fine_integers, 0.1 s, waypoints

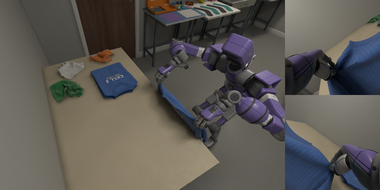R 600 -193 937, 31 1 -95, 95 0 31, 0, tips 16 47 121, 19 58 126, 3 54 124, -13 50 122. L 600 194 938, 31 0 -95, -95 0 -31, 0, tips 16 -47 121, 24 -58 126, 4 -54 124, -13 -49 121. Base. Camera 1123 479 1697, -34 -59 -73, -88 48 2
60022,-19262,93735,20515,20552,3346,0,1588,4722,12116,1911,5850,12582,337,5422,12434,-1276,5013,12167,59986,19437,93757,-20484,20501,-3289,0,1645,-4698,12125,2399,-5802,12606,410,-5368,12425,-1294,-4924,12117,0,0,0

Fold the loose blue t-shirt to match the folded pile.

59980,-19305,93763,20526,20566,3260,0,1985,7502,10424,1988,3365,11453,452,4470,11928,-1300,5103,12161,59958,19452,93805,-20586,20587,-3179,0,2041,-7519,10427,1899,-3322,11409,487,-4460,11961,-1293,-4913,12115,2886,0,0
